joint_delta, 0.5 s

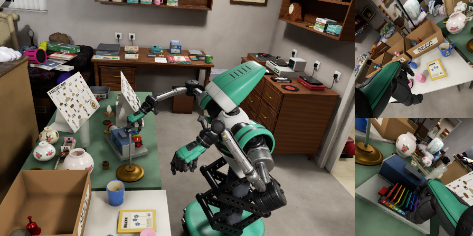R joints 79 90 -67 117 74 -44 20, 545 -351 823, 11 2 -99, 97 22 12, 34, tips 16 13 124, 15 80 126, 6 45 63, -10 43 56, -22 41 51. L joints 79 70 -18 118 78 -105 35, 479 325 1045, 0 -1 -100, -100 -1 0, 37, tips 15 -11 124, 15 -83 126, 6 -43 74, -10 -40 66, -21 -39 60. Torso joints 128. Base. Camera 816 1092 1701, -32 -83 -46, -95 31 8

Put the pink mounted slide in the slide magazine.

R536502552502557424476501t499498500i500502500m500499510r500498506l500498506 L500500500500500500500501t499500500i500500500m500500500r500500499l500500500 B500500500
